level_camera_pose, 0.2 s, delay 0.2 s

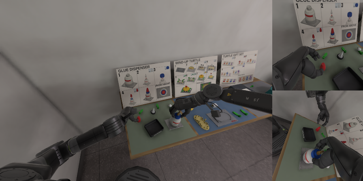R 243 483 302, 0 100 0, -98 0 19, 30, tips 16 24 124, 24 69 125, 6 68 125, -10 40 62, -21 39 56. L -13 515 318, 55 82 18, 31 0 -95, 39, tips 15 -20 124, 24 -74 126, 6 -73 125, -10 -41 66, -22 -39 60. Base. Camera 580, -1 67 74, 100 1 0
R561621326500600500402500519030t500500500i500500500m500500500r500500500l500500500 L497629329555582518531500405039t500500500i500500500m500500500r500500500l500500500 B500500500

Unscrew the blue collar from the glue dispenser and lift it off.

R560621326500600500426500433015t502529490i498485496m499485495r500500496l500501497 L497629330555581518531500405039m500499500
